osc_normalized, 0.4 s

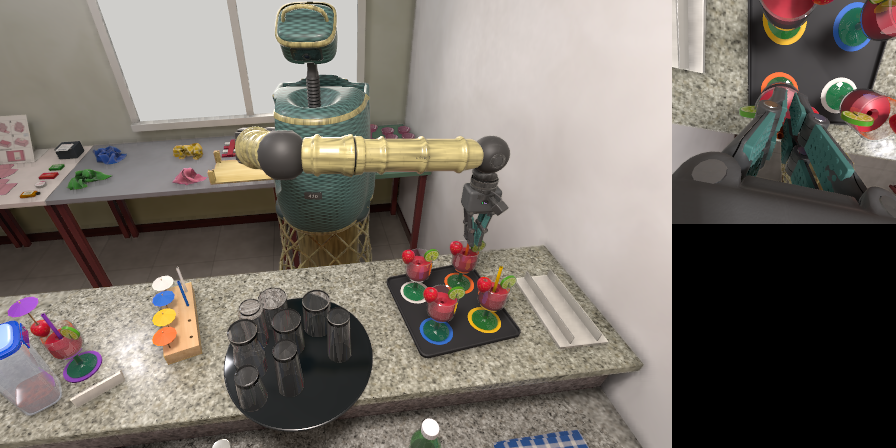R 461 470 1300, 10 1 -100, 12 -99 0, 7. Base. Camera 1267 190 1954, -79 -8 -61, -9 100 -2

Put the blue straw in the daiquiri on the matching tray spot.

[0.001, -0.002, 0.015, 0.000, 0.000, 0.000, 0.50, 0.000, 0.000, 0.000]
